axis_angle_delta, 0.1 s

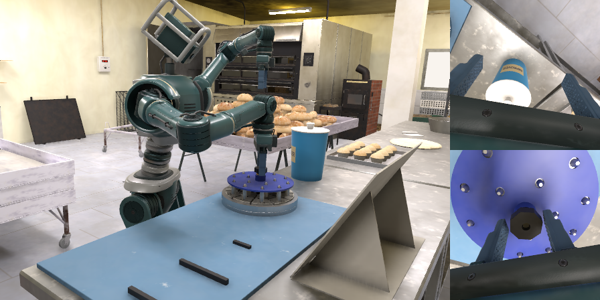R 413 -192 124, 0 1 -100, -22 98 1, 49. L 356 218 375, 0 0 -100, 0 100 0, 110. Base. Camera 540 -1359 436, -20 96 -21, 98 21 3

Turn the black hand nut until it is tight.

right position: 0.0 0.0 0.0; rotation: -0.03 0.00 1.00 19.8
left position: 0.0 0.0 0.0
